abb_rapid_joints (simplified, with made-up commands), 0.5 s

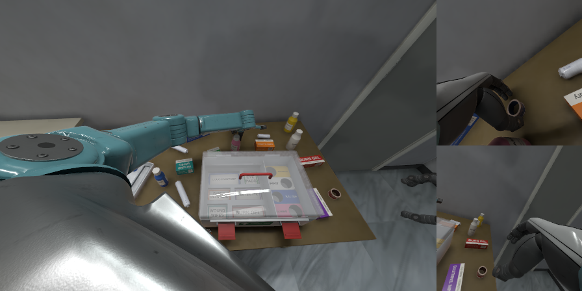R joints 33 63 -26 122 56 -46 37, 517 -238 243, 24 38 -89, 93 19 33, 66, tips 15 6 124, 21 87 125, 4 87 125. L joints 60 28 -65 67 21 -80 91, 611 301 30, 0 0 -100, -63 -78 0, 52, tips 15 -13 124, 21 -81 125, 4 -81 126. Torso joints 303. Base. Camera 131 47 593, 50 39 -77, 62 -79 0
T_ROB_R: MoveAbsJ [33.4,63.1,-26.5,121.5,55.9,-46.4,37.3], v10, fine, tool0;
T_ROB_R: g_MoveTo 66.4;
T_ROB_R: Set_thumb [15.1,5.7,124.1];
T_ROB_R: Set_index [20.8,87.0,125.1];
T_ROB_R: Set_middle [4.2,87.3,125.4];
T_ROB_L: MoveAbsJ [59.6,28.4,-65.0,67.3,20.6,-80.3,90.9], v10, fine, tool0;
T_ROB_L: g_MoveTo 52.4;
T_ROB_L: Set_thumb [14.8,-13.3,124.2];
T_ROB_L: Set_index [21.1,-80.8,125.5];
T_ROB_L: Set_middle [4.2,-80.6,125.5];
Set_torso [302.7];
Set_base [0.0,0.0,0.0];

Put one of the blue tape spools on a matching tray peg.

T_ROB_R: g_MoveTo 66.2;
T_ROB_R: Set_thumb [15.3,5.3,124.1];
T_ROB_R: Set_index [20.8,86.8,125.1];
T_ROB_R: Set_middle [4.1,87.6,125.3];
T_ROB_L: MoveAbsJ [58.7,27.7,-65.2,65.6,19.8,-78.6,91.1], v30, fine, tool0;
T_ROB_L: g_MoveTo 43.6;
T_ROB_L: Set_thumb [14.8,-18.3,124.2];
T_ROB_L: Set_index [21.1,-75.8,125.5];
T_ROB_L: Set_middle [4.2,-75.6,125.5];
Set_base [0.1,-0.2,0.0];
